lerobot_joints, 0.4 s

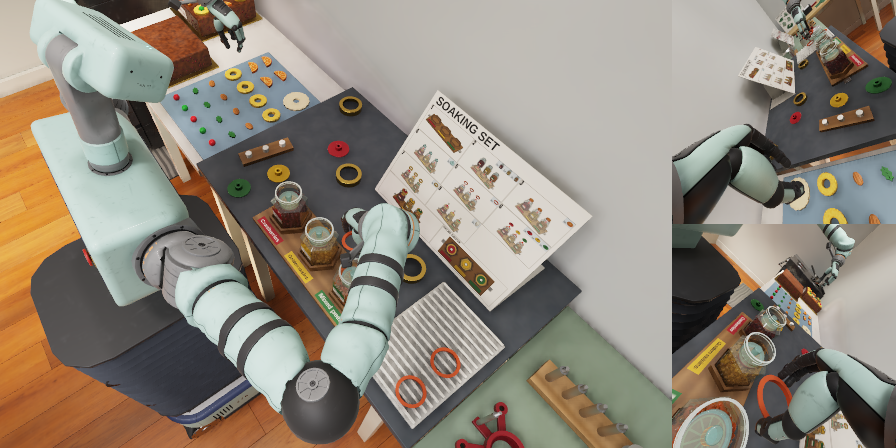R joints 71 108 -61 126 147 -61 -33, 381 -278 996, 2 -2 -100, 25 97 -1, 50, tips 13 8 104, 20 72 106, 5 71 106. L joints 105 106 -91 105 153 -72 -27, 453 355 1053, 0 0 -100, -50 87 0, 11, tips 12 -23 104, 12 -56 106, 6 -36 62. Torso joints 207. Base. Camera 76 -599 1745, 33 42 -84, 81 -59 2
{"right_j1.pos": 70.8, "right_j2.pos": 107.9, "right_j3.pos": -60.6, "right_j4.pos": 126.4, "right_j5.pos": 147.0, "right_j6.pos": -61.1, "right_j7.pos": -33.2, "right_grip.pos": 62, "right_thumb_x.pos": 12.8, "right_thumb_y.pos": 8.2, "right_thumb_z.pos": 104.5, "right_index_x.pos": 19.7, "right_index_y.pos": 71.7, "right_index_z.pos": 105.8, "right_middle_x.pos": 5.3, "right_middle_y.pos": 70.7, "right_middle_z.pos": 105.5, "left_j1.pos": 105.0, "left_j2.pos": 105.5, "left_j3.pos": -90.9, "left_j4.pos": 105.1, "left_j5.pos": 153.5, "left_j6.pos": -72.4, "left_j7.pos": -27.0, "left_grip.pos": 14, "left_thumb_x.pos": 12.3, "left_thumb_y.pos": -22.6, "left_thumb_z.pos": 104.4, "left_index_x.pos": 12.5, "left_index_y.pos": -56.2, "left_index_z.pos": 105.5, "left_middle_x.pos": 5.7, "left_middle_y.pos": -36.4, "left_middle_z.pos": 62.2, "t1.pos": 206.8, "forward.pos": 0.0, "left.pos": 0.0, "turn_left.pos": 0.0}

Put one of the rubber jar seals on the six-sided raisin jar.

{"right_j1.pos": 81.6, "right_j2.pos": 99.8, "right_j3.pos": -66.6, "right_j4.pos": 133.4, "right_j5.pos": 144.3, "right_j6.pos": -61.8, "right_j7.pos": -28.1, "right_grip.pos": 62, "right_thumb_x.pos": 12.8, "right_thumb_y.pos": 9.0, "right_thumb_z.pos": 104.5, "right_index_x.pos": 19.7, "right_index_y.pos": 71.7, "right_index_z.pos": 105.8, "right_middle_x.pos": 5.3, "right_middle_y.pos": 70.6, "right_middle_z.pos": 105.4, "left_j1.pos": 105.1, "left_j2.pos": 105.6, "left_j3.pos": -90.9, "left_j4.pos": 105.2, "left_j5.pos": 153.5, "left_j6.pos": -72.5, "left_j7.pos": -26.9, "left_grip.pos": 14, "left_thumb_x.pos": 12.1, "left_thumb_y.pos": -22.5, "left_thumb_z.pos": 104.4, "left_index_x.pos": 13.0, "left_index_y.pos": -56.8, "left_index_z.pos": 105.0, "left_middle_x.pos": 5.6, "left_middle_y.pos": -36.3, "left_middle_z.pos": 61.7, "t1.pos": 206.3, "forward.pos": 0.0, "left.pos": 0.0, "turn_left.pos": 0.0}
